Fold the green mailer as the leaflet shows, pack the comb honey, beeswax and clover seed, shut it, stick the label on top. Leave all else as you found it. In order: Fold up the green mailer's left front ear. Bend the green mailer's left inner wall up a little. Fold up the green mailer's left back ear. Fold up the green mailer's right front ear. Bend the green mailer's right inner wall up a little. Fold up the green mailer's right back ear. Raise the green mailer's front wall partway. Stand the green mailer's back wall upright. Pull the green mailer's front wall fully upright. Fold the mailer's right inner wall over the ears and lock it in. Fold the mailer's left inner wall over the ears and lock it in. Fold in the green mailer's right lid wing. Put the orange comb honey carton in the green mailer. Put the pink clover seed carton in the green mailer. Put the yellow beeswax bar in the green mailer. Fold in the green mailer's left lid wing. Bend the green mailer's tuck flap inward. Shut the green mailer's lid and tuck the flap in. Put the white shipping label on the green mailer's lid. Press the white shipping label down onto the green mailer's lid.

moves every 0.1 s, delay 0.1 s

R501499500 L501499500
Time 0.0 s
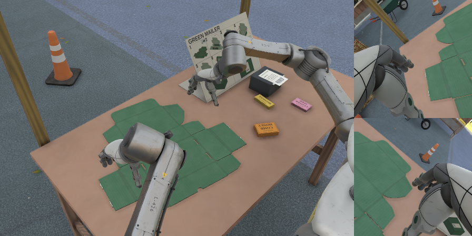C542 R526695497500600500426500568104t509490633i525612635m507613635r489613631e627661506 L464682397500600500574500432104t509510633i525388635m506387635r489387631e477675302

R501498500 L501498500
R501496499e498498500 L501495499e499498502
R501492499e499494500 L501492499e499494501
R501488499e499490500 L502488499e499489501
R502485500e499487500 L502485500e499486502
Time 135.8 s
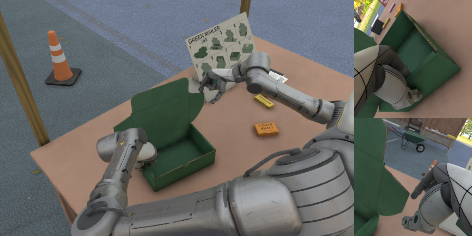C542 R529689491465593491430481569024t514523634i516579635m507547580r489544571e640680448 L472723433487596523414501449000t516463634i518444633m507450567r489453560e466645330

R501502474 Lt504467486
R507502471 Lt504467486
R511504469 Lt504467486
R511505469 Lt504467486
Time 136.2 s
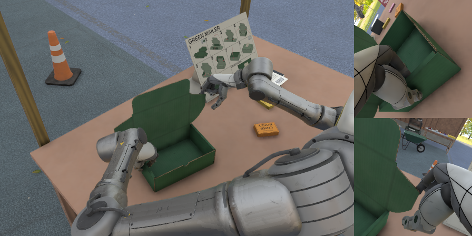C542 R530689482465593491430480569025t514523634i516579636m507547580r489544571e642683442 L472723433487596523414501449000t516463634i518444633m507450567r489453560e466645330

R503506470502500501500 Lt504467486
R491506472505500503500i501497500 Lt504467486
R479505477509501502500 Lt504467486
R472502483512502499500 Lt504467486
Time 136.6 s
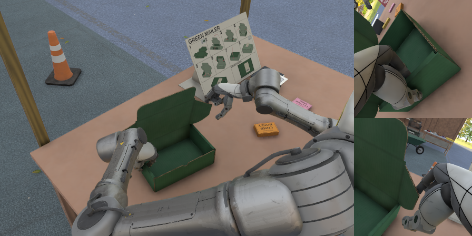C542 R532691471463593495431476569025t514523634i516581636m507547580r489544571e644687432 L472723433487596523414501449000t516463634i518444633m507450567r489453560e466645330

R467499489515503495500i501498500 Lt504467486
R465498493515505492500e461497504 Lt504467486
R464498497513505492500e462492516 Lt504467486
R465500503509503493500e465487527 Lt504467486
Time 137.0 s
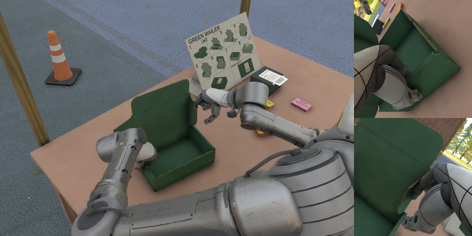C542 R520691466468594514433467567023t514523634i516577635m507547580r489544571e631689427 L472723433487596524414501449000t516463634i518444633m507451567r489453560e466645330

R468502508505502495500i500501500e470487527 L502513498t504467486
R474502514i500502500 Lt504467486
R478503516i500503500 Lt504467486
R482503517 Lt504467486
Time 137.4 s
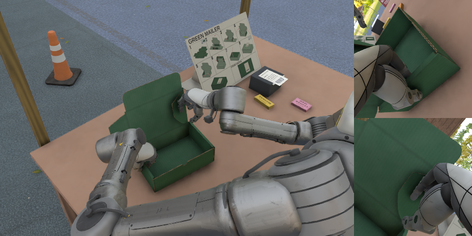C542 R508691469476594524433466566023t514523634i516576635m507547580r489544571e619684436 L472723433487596524414501449000t516463634i518444633m507451567r489453560e466645330

R488502513i500504500 Lt504467486
Ri500505501 Lt504467486
Ri500507501 Lt504467486
Lt504467486
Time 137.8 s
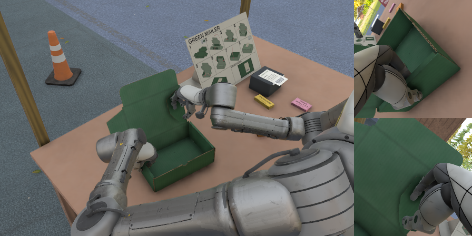C542 R503692474476594524433466566022t514523634i517575635m507547580r489544571e615682438 L472723433487596524414501449000t516463634i518445633m507451567r489453560e466645330

Ri499508501 Lt504467486
R500501501 Lt504467486
R505500491i498508501 Lt504467486
R514499478i499508501 Lt504467486
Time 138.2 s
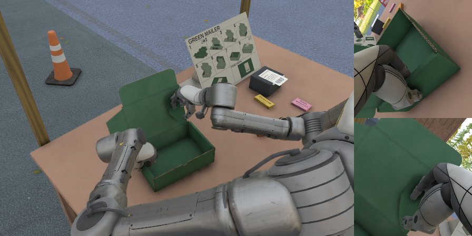C542 R503692474475594524433466566023t514523634i517577635m507547580r489544571e615682438 L472723433487596524414501449000t516463634i518444633m507451567r489453560e466645330

R520498467e516509487 Lt504467486
R521499463e518507491 Lt504467486
R521500461e518504495 Lt504467486
R520500459i500500499e515506490 Lt504467486
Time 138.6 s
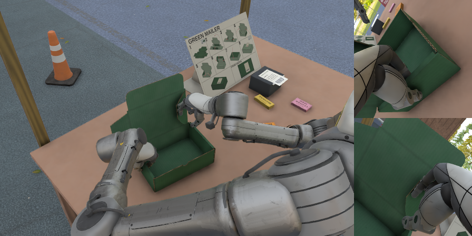C542 R511691460475594524433465566027t514523634i516584636m507547580r489544571e621685434 L472723433487596524414501449000t516463634i518445633m507450567r489453560e466645330

R515500469i500498499 Lt504467486
R507500485i500496499 Lt504467486
Ri500496500 Lt504467486
Lt504467486
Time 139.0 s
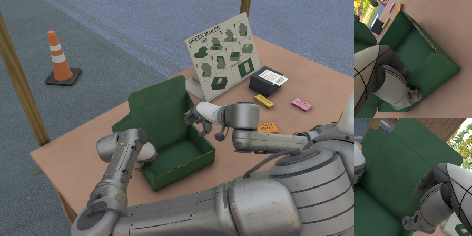C542 R516691450475594524433465566026t514522634i516581635m507547580r489544571e625687430 L472723433487596524414501449000t516463634i518445633m507450567r489453560e466645330

Lt504467486
Lt504467486
Lt504467486
Lt504467486
R505500502500498499500t499497500i500503500 Lt502478492i503516493
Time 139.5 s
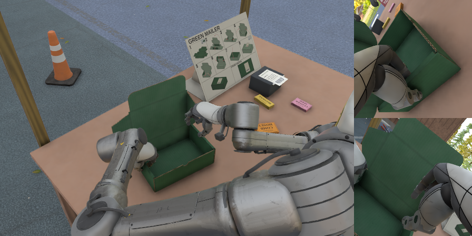C542 R516691450475594524433466566025t514522634i516579635m507547580r489544571e625687430 L472723433487596524414501449000t516463634i518445633m507450567r489453560e466645330

R520500505499491496500t499493500i500506500 L501510497t501495499i501504499m500500501
R535501509498485492500t498491500i500509500 L501508497t500501500i500499500e501501502
R542500511497482491500 L501506497500501498500
R543499510497482491500 L501502497m500500501
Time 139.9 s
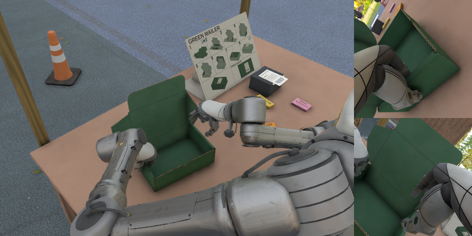C542 R523691452478596520424470559033t513517634i516585635m507547580r489544571e633686436 L472723433487596523414501449002t516465634i518443634m507450566r489453560e466644330

R543499509498482490500 L501500497t500500499i500499500
R543499508498482490500e544471538 L501498497t499503499i499496500m500501502r500500501
R543499509497482490500e544465538 L501496497501500499500t499506500i498489501m500502505r500502504
R539499507497485491500e538466532 L501492498t499508500i498483501m500503510r500503507
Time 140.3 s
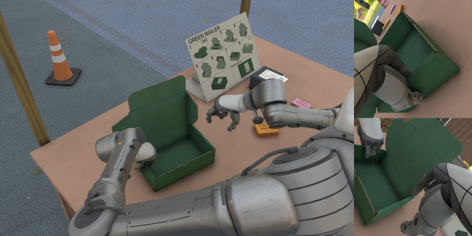C542 R540691456487598513409483538038t512513634i516589635m507547580r489544571e652677450 L472723433489597523414502450005t516467634i518441634m507449567r489453560e465644330

R524499504498491495500e522479519 L501484499501500498500t499509500i499483501m500505510r500503507
Re507492507 L501477499501500497500t499508500i500487501m499501507r500501506
L501474498502500497500i500493501r500500504
L501474497502499497500m500499502
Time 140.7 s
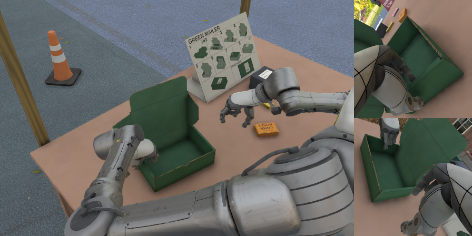C542 R551691458493599509403491524039t512513634i516589635m507547580r489544571e662668458 L473717432491597524414505449022t514477634i516422635m507454578r489457568e464642328

L500476493500496497500
L499478489498492497500r500500501
L498481484496488497500
L498484480494485497500
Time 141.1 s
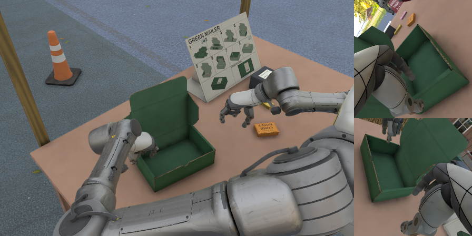C542 R551691458493599508403491525039t512513634i516589635m507547580r489544571e662668458 L472707430493597524417508445027t514479634i516419636m507453580r489456571e461637322

L498485478493483497500
L498486480494485498500
L499492488497491499500
L501497496
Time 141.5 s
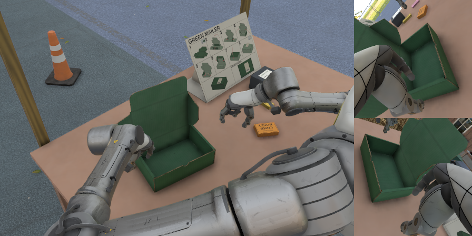C542 R551691457493599508403491525039t512513634i516589635m507547580r489544571e662668458 L471701421493599514432505427027t514479634i516419636m507453580r489456571e459632313

hold
hold
hold
hold
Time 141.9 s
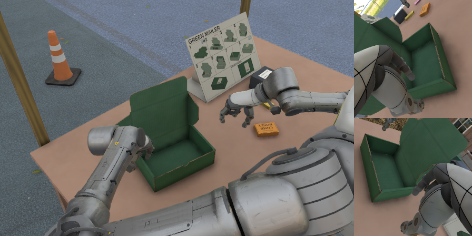C542 R550691458493599508403491525039t512513634i516589635m507547580r489544571e662668458 L471700421493599513434505425027t514479634i516419636m507453580r489456571e459632312

R502499499 L500499498
hold
R502500500
hold
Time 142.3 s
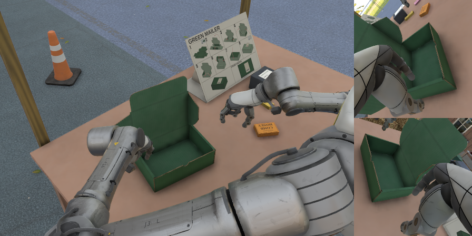C542 R551691457493599509403491525039t512513634i516589635m507547580r489544571e662668458 L471700420493599513434505425027t514479634i516419636m507453580r489456571e459632312

hold
R501499499
Rt500499500i501502501m500500502
Rt499493501i502509501m499501516r500498509
Rt497485501i505517501m498520541r499502531
Rt497482499i506518499m499545550r498534556
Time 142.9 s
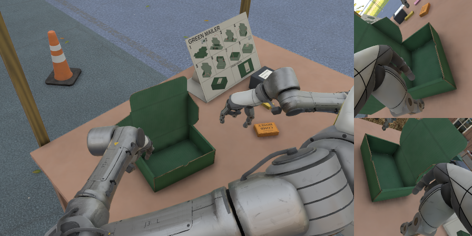C542 R551691457493599509403491525046t512509635i517595636m506547590r489542576e663668458 L471700420493599513434505425027t514479634i516419636m507453580r489456571e459632312

Rt498484498i506511499m501555536r498564550
Ri504507498m501541514r500561527
Rm501522501r501539504
Rm500513500r501516498
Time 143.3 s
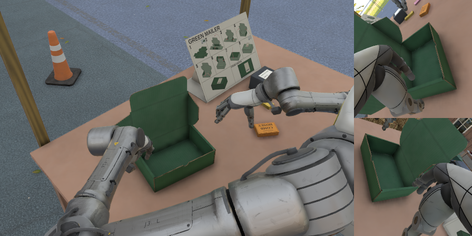C542 R551691457493599509403491525100t509490633i524610636m506603635r488603633e663668458 L471700420493599513434505425027t514479634i516419636m507453580r489456571e459632312

hold
Rt500503500i501503499m500498500r500501499 Lt500501500
R510501507499507500500t501506501i500500499m500491500r500495500 L499496494500495499500t500504500i500496500
R522504517498518500500t501509500i500496499m500488500r500491500 L496492488500489498500t499507500i500493500e499494484
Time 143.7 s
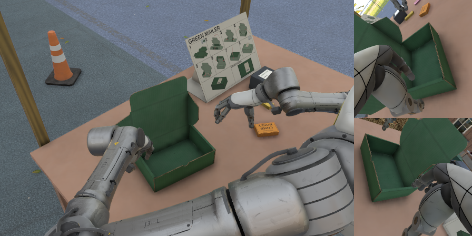C542 R551691458493599508404491525101t509492633i525608636m506609635r488612631e663668458 L471700420493599513434505425027t514480634i516419636m507453580r489456571e459632312

R531506523498525500500t502510500i500494499m500489500r500490500 L494489483500485497500i500493500
R533506524498526499500t502509500i500494499m500495500r500495500 L494489482500484497500
R533506525498526499500t501504500i500498499m500497500r500495500 L494489483500483497500t500502500
R532506526498527499500t500503500i500496500r500495500 L494490483500483497500
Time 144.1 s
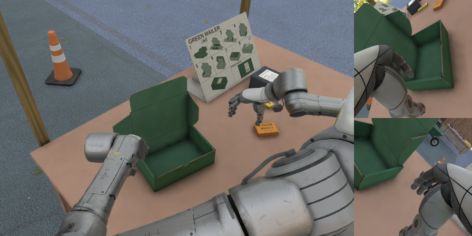C542 R563694467496600506417493556080t511503634i524601636m506598635r488602631e670671450 L468696413494599511452507413037t513486634i516412636m507453580r489456571e459629303

R532507526498527499500i500496500 L493489483500484497500
R532506526498527499500t500506500i500498500m500498500 L494489483500484497500
R533506526499527499500t500501500i500499500m501500500 L496492488500488498500
R533506526499527500500i500499500e503505487 L498496494
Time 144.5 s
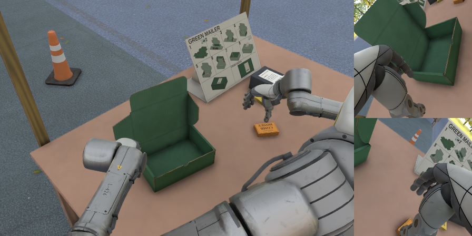C542 R576697478499600503444497583074t511507634i524598635m506596635r488597631e674674442 L465692407496599510474509404038t512487634i516411636m507453580r489456571e461629293

R532509526498526500500 L500499499
R530512524498524499500
R524518519499519499500m499500500
R517524513500514499500
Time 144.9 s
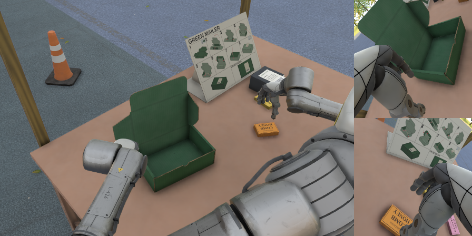C542 R589701488500600500476500597075t511506634i524597635m507597635r488597631e676676436 L465691406496599510476509403038t512487634i516411636m507453580r489456571e462629291

R510532506500508499500
R504537502
R501529500e502502493
R501514499
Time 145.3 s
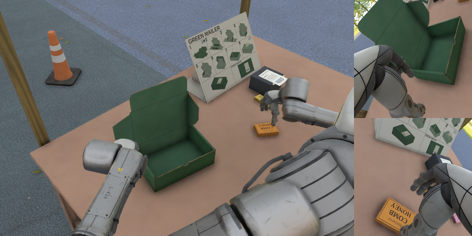C542 R592715490501600500486501599075t511506634i524597635m506597635r488597631e676679431 L465691406496599510476509403038t512487634i516411636m507453580r489456571e462629291

hold
hold
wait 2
R500499500
hold
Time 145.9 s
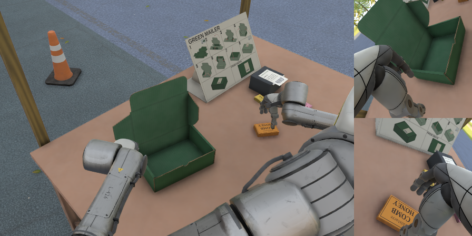C542 R592716491501600500486500599075t511506634i524597635m506597635r488597631e676679430 L465691406496599510476509403038t512487634i516411636m507453580r489456571e462629291

R500499500
hold
hold
R501511499500500501500
R501522499
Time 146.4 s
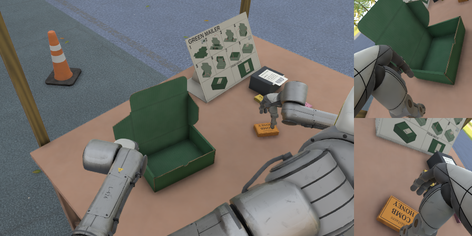C542 R592716491501600500486500599075t511506634i524597635m506597635r488597631e676679430 L465691406496599510476509403038t512487634i516411636m507453580r489456571e462629291

R502526499
R501523499t500502500i500499500m500498500r500498500
R501520499t501506500i500495500m500495500r500495500
R501516499r500495500
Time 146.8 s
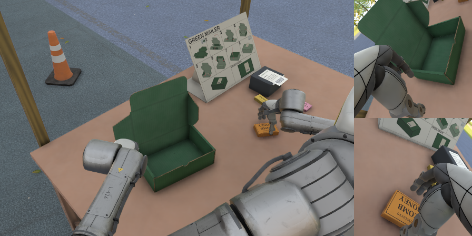C542 R592726491500600500486500599074t511506634i524597635m506597635r488597631e676680427 L465691406496599510476509403038t512487634i516411636m507453580r489456571e462629291

R501509500t501505500i501495500m500495500r500495500
Rt501505500i501495500m500495500r500495500
Ri500495500m500495500r500495500
Rt501504500i500495500m500495500r500495500
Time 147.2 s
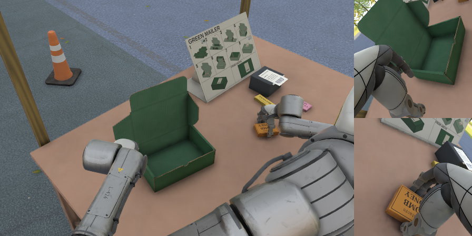C542 R592730490500600500486500599062t512512634i525590635m506590635r488590631e675681426 L465691406496599510476509403038t512487634i516411636m507453580r489456571e462629291

Rt501504500i500495500m500495500r500495500
Rt500499500i500495500m500495500r500495500
Rt500503500i500499500m501500500
Rt501509500i499498500r501500500
Rt501515499i499497500m500500499r500499500
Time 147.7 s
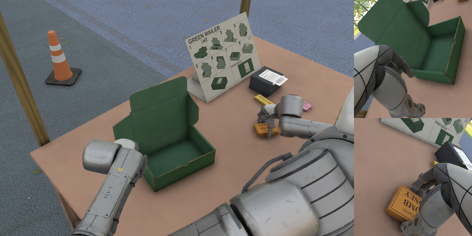C542 R592730491500600500486500599056t512513634i525585636m506585635r488584631e675681426 L465691406496599510476509403038t512487634i516411636m507453580r489456571e462629291

Rt501513499i500496499m500498499r500499500
Rt501512498i500493499m500495499
Rt500511499i500492499
Rt500511499
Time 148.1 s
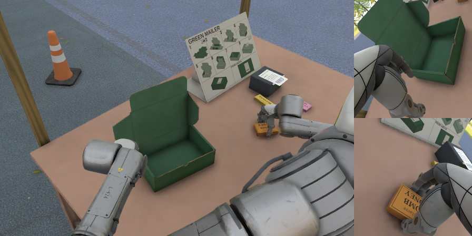C542 R592730491500600500486500599053t513517634i525586635m507586635r489585631e675681426 L465691406496599510476509403038t512487634i516411636m507453580r489456571e462629291

Rt500511499
R501496499t500512499
R501481499t500512499e502496508
R501465500t500512499
